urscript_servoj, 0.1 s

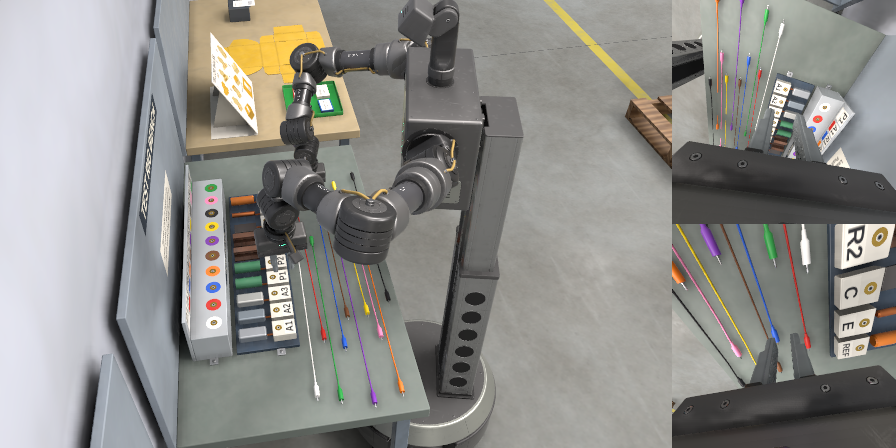R joints 80 20 -117 106 -73 -20 -106, 428 -199 129, 4 -16 -99, 97 24 0, 18. L joints 141 64 -135 127 -72 20 77, 400 401 420, 4 -14 -99, 95 32 0, 26. Torso joints 912. Base. Camera 166 1402 1494, 8 -73 -68, -100 -9 -2
servoj([1.3888, 0.3463, -2.0398, 1.8547, -1.2654, -0.3570, -1.8518]) # right
rq_move(213) # right
servoj([2.4624, 1.1217, -2.3502, 2.2163, -1.2601, 0.3466, 1.3484]) # left
rq_move(194) # left
set_torso([0.912])
set_base([0.000, 0.000, 0.0000])

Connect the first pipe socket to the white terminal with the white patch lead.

servoj([1.3779, 0.3023, -2.0385, 1.8096, -1.2708, -0.3508, -1.8467]) # right
servoj([2.3341, 1.1955, -2.3276, 2.1884, -1.2575, 0.3060, 0.8841]) # left
set_base([0.000, 0.000, 0.0006])
